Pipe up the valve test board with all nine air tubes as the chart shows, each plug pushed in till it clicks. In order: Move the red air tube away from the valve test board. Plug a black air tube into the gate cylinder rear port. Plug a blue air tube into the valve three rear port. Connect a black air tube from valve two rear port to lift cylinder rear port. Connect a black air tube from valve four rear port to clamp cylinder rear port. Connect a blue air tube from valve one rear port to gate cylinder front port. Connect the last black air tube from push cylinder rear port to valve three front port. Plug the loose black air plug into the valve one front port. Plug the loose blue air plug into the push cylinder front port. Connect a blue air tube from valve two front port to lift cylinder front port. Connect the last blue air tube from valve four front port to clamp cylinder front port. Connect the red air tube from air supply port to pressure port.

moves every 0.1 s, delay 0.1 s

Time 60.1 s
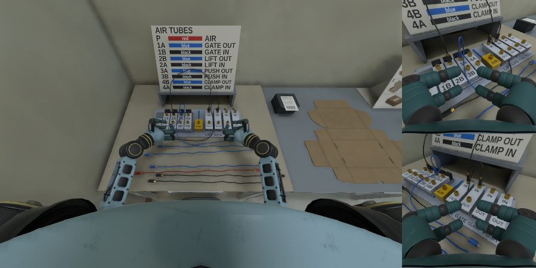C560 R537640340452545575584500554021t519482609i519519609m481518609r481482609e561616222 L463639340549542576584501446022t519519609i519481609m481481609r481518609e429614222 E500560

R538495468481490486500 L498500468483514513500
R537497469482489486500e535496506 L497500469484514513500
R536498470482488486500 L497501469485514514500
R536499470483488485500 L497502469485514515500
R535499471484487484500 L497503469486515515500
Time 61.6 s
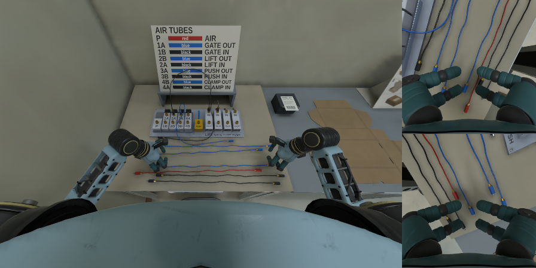C560 R580644302481598508538499593021t519482609i519519609m481518609r481482609e600603222 L459645301526596511534501406022t519519609i519481609m481481609r481518609e405606230 E500560

R527523470496479487500 L495520473496518517500
R525527471497479489500 L495524475497518516500
R519529477498481492500 L496527480498515513500
R512528483499484495500 L497527485498511509500
R506519491500490497500 L498520492499507505500
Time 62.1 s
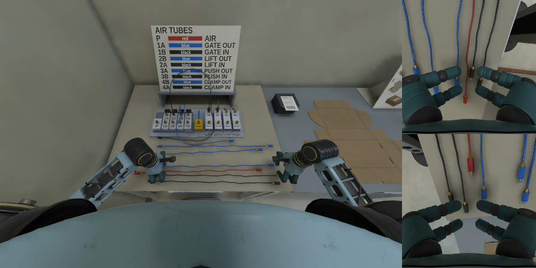C560 R592654290497600500509500600021t519482609i519519609m481518609r481482609e606595215 L456654290504600501509501400022t519519609i519481609m481481609r481518609e403605233 E500560

R502510496
hold
L500500499
hold
hold
R498512499500500498500t500501499i500498499m500498499r500502499 L500513499500501502500t500499500i500501500m500502499r500498499
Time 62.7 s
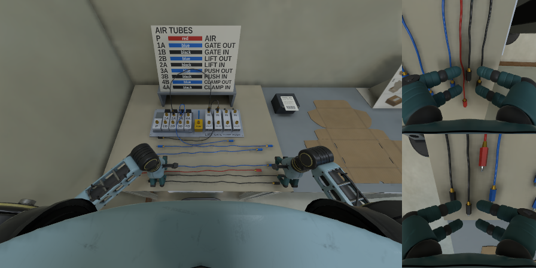C560 R593660288500600500500500600021t519482609i519519609m481518609r481482609e607593213 L456659288500600500503500400022t519519609i519481609m481481609r481518609e403605233 E500560

R497524499500501496500t500504498i500494497m500494497r500506497 L501525498500502504500t500495497i500507496m500508495r500492495
R497530499500501496500t500501500i500498499m500498499r500502499 L501531498500502504500t500499500i500502500m500502499r500498499
R498527500t500504498i500494497m500494497r500506497 L501527499t500495497i500507496m500507496r500493496
R499519500t500500501i500499501m500499501r500501501 L500519499t500499501i500501502m500500502r500500502
R499512499t500503499i500496498m500495498r500505498 L500512499t500498499i500503499m500503499r500497499
